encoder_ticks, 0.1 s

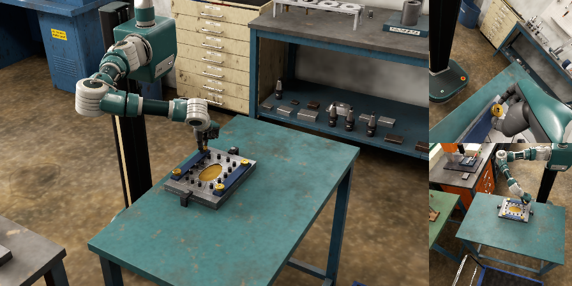R joints 100 72 -111 107 -53 68 100, 417 -228 61, 0 0 -100, -22 98 0, 16, tips 15 25 124, 15 69 125, 7 44 63, -10 43 55, -22 42 50. Torso joints 650. Base. Camera 1163 -1477 993, -41 74 -53, 88 48 -3
3184,2866,786,3261,1442,2817,3188,16,15,25,124,15,69,125,7,44,63,-10,43,55,-22,42,50,650,0,0,2048

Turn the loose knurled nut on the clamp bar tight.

3174,2756,792,3177,1468,3006,2916,19,14,24,123,15,71,125,7,43,68,-10,40,58,-21,41,51,648,0,0,2048
